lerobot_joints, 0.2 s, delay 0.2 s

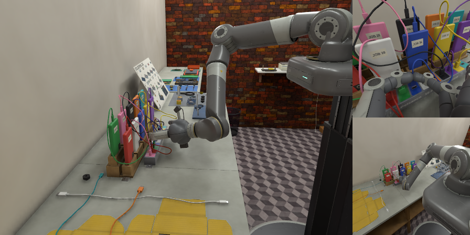R joints 41 93 39 111 34 -112 96, 673 -99 879, 86 -44 -27, -50 -85 -18, 0, tips 0 -8 158, 30 127 154, 0 12 162, -30 125 157. Torso joints 910. Base. Camera 583 951 1338, -1 -94 -34, -100 1 -1
{"j1.pos": 41.3, "j2.pos": 93.2, "j3.pos": 39.2, "j4.pos": 110.5, "j5.pos": 34.3, "j6.pos": -112.4, "j7.pos": 95.8, "grip.pos": 0, "thumb_x.pos": 0.0, "thumb_y.pos": -7.7, "thumb_z.pos": 157.9, "index_x.pos": 30.3, "index_y.pos": 127.4, "index_z.pos": 154.0, "middle_x.pos": 0.0, "middle_y.pos": 11.6, "middle_z.pos": 161.6, "ring_x.pos": -30.3, "ring_y.pos": 124.9, "ring_z.pos": 156.9, "t1.pos": 909.8, "forward.pos": 0.0, "left.pos": 0.0, "turn_left.pos": 0.0}

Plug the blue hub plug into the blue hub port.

{"j1.pos": 40.3, "j2.pos": 87.4, "j3.pos": 30.1, "j4.pos": 112.7, "j5.pos": 20.4, "j6.pos": -101.3, "j7.pos": 97.2, "grip.pos": 0, "thumb_x.pos": 0.0, "thumb_y.pos": 2.3, "thumb_z.pos": 150.5, "index_x.pos": 30.3, "index_y.pos": 127.3, "index_z.pos": 154.8, "middle_x.pos": 0.0, "middle_y.pos": 0.9, "middle_z.pos": 156.6, "ring_x.pos": -30.3, "ring_y.pos": 126.0, "ring_z.pos": 155.9, "t1.pos": 909.3, "forward.pos": 0.0, "left.pos": 0.0, "turn_left.pos": 0.0}
